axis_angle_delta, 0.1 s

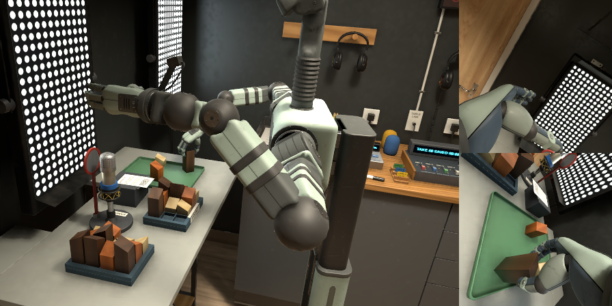R 445 -389 89, 13 -18 -97, 80 60 0, 42, tips 13 11 105, 20 65 105, 5 66 105, -8 34 55. L 472 309 515, 45 -89 -9, -90 -44 -4, 81, tips 13 10 103, 18 -89 104, 3 -89 105, -11 -90 102. Base. Camera 174 1060 710, 6 -92 -38, -99 -10 7

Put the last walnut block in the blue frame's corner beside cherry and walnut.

right position: 0.0 0.0 -0.2; rotation: 0.12 -0.97 0.22 0.1; gripper: 3.2; thumb: 0.0 0.4 0.0; index: 0.0 -0.5 0.0; middle: 0.0 -0.5 0.0; ring: 0.0 0.0 0.0
left position: 0.0 0.0 0.0; rotation: -0.12 -0.99 -0.08 0.1
